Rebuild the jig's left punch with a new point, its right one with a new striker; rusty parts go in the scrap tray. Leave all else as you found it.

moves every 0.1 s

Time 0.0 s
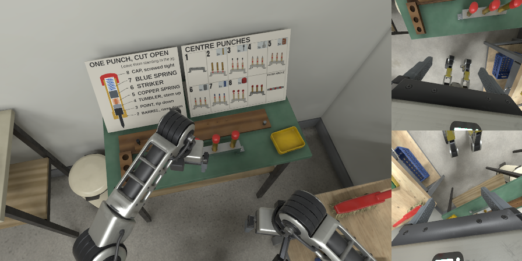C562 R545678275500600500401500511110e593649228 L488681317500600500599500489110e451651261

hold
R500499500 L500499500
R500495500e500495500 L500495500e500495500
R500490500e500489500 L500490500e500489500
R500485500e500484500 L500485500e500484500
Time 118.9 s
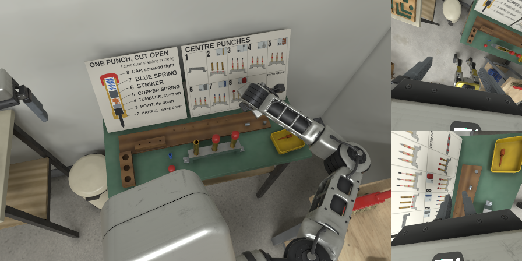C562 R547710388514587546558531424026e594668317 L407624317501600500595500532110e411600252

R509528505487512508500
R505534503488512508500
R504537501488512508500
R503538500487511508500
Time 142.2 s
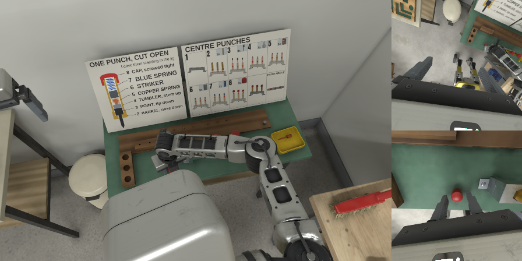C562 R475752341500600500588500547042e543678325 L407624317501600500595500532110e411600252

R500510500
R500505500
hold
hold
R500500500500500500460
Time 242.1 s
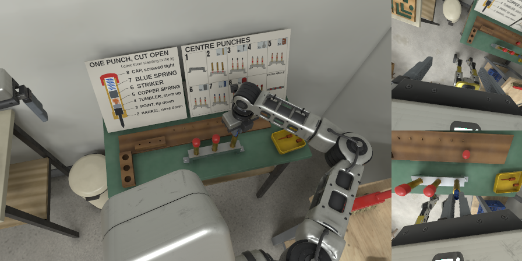C562 R532713361500600500588500547012e592660319 L407624317501600500595500532110e411600252

R500501501499500499500
hold
R500501501
hold
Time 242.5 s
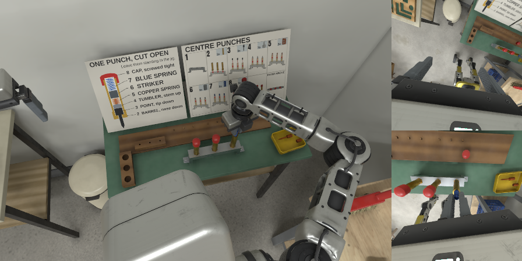C562 R532714361500600500588500547012e591660319 L407624317501600500595500532110e411600252

hold
R500502500
R500504500
R500508500
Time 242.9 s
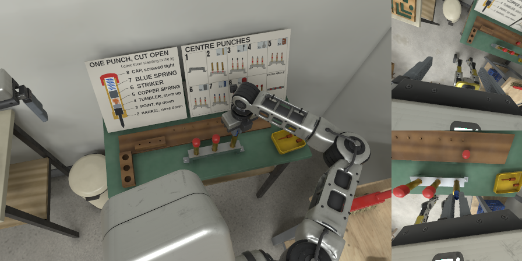C562 R532715361500600500588500547012e591660319 L407624317501600500595500532110e411600252

R500510500
R500510500
R500507500
hold
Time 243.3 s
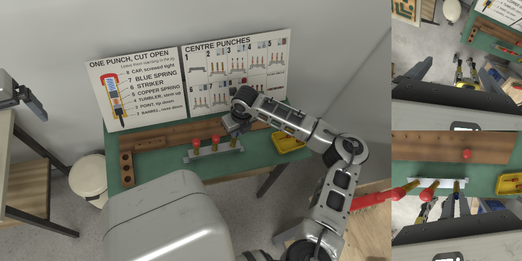C562 R532718361500600500588500547012e591662319 L407624317501600500595500532110e411600252

R500501500
hold
hold
R500500500500500500511
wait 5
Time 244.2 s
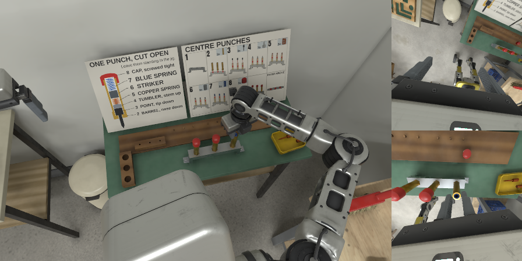C562 R532719361500600500588500547023e591662319 L407624317501600500595500532110e411600252

hold
hold
R500490500
R500481500500500500503
R500478500
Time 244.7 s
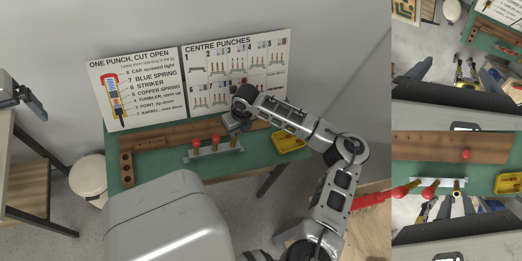C562 R532715361500600500588500547026e591661319 L407624317501600500595500532110e411600252

R500482500
R500489500
hold
hold
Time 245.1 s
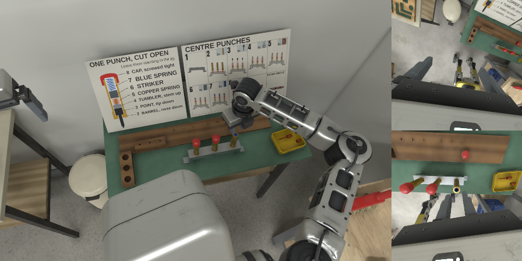C562 R532710361500600500588500547026e591659320 L407624317501600500595500532110e411600252

hold
R500501501500502500516
R500503503500505500500
R500505505500510500500
R501508509500514500500e497498502
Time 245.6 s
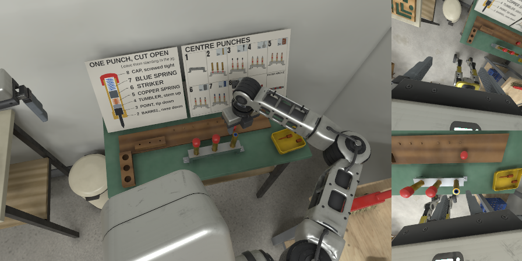C562 R533711362500600500592500540042e591659320 L407624317501600500595500532110e411600252

R501511516500516500500e493499504
R502513524500516500500e487504507
R503517529500516500500
R504521530500516500500
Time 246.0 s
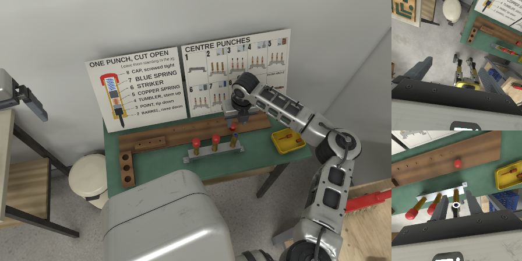C562 R533716372500600500599500517042e586661322 L407624317501600500595500532110e411600252

R503528527500514500500
R502535523501513500500
R502541519501512500500
R502542515501510500500
